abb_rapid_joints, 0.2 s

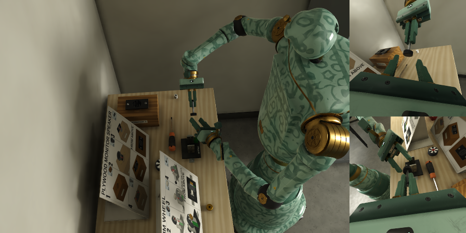R joints 37 56 -56 91 137 -68 -66, 412 -203 171, 0 82 -58, 100 0 -1, 7. L joints 26 15 -70 84 28 5 143, 399 -129 142, 45 -88 -12, -77 -32 -56, 46. Torso joints 448. Base. Camera 477 757 1415, 1 -59 -81, -100 4 -5
T_ROB_R: MoveAbsJ [37.1,56.1,-56.4,91.1,136.7,-67.5,-66.1], vmax, fine, tool0;
T_ROB_R: g_MoveTo 7.1;
T_ROB_L: MoveAbsJ [25.7,15.0,-70.2,83.6,27.9,4.6,142.6], vmax, fine, tool0;
T_ROB_L: g_MoveTo 46.5;
Set_torso [448.5];
Set_base [0.0,0.0,0.0];

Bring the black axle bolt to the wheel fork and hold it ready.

T_ROB_R: MoveAbsJ [37.0,56.1,-56.4,91.2,136.7,-67.5,-66.1], vmax, fine, tool0;
T_ROB_R: g_MoveTo 0.0;
T_ROB_L: MoveAbsJ [27.1,12.0,-70.5,80.3,28.3,4.4,142.6], vmax, fine, tool0;
Set_base [0.2,0.0,0.0];
